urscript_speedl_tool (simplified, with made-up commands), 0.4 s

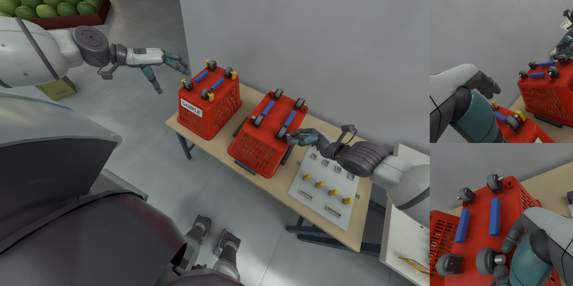R 323 542 336, -80 50 34, 57 43 70, 13, tips 24 34 134, 26 79 135, 8 55 85. L -178 393 518, 40 91 14, -85 42 -32, 119, tips 21 14 152, 30 -130 154, 6 -130 154. Base. Camera 810, 0 87 49, 100 0 0

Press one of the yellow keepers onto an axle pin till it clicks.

right: speedl(in_tool([-0.003, -0.015, -0.072, 0.00, 0.00, 0.00]), a=5)
right: rq_move(219)
right: set_thumb([0.000, 0.005, -0.003])
right: set_index([0.000, 0.004, 0.000])
right: set_middle([0.000, -0.001, 0.010])
left: speedl(in_tool([0.000, 0.000, 0.000, 0.00, 0.00, 0.00]), a=5)
left: rq_move(0)
left: set_thumb([0.000, 0.000, 0.000])
left: set_index([0.000, 0.000, 0.000])
left: set_middle([0.000, 0.000, 0.000])
set_base([0.000, 0.000, 0.000])
